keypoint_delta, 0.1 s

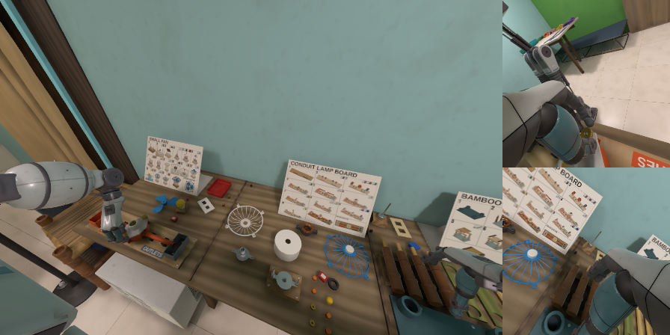R 557 562 193, -2 100 -7, 34 7 94, 119, tips 21 -14 152, 30 130 154, 6 130 154. L -564 674 415, 0 100 1, -42 -1 91, 20, tips 24 -39 152, 35 -79 154, 8 -81 154. Base. Camera 1552, 0 60 80, 100 0 0

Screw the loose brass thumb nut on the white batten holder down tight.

R500500500t500500500i500500500m500500500 L500501500498500505503500494t499504500i500498500m500499500 B500500500
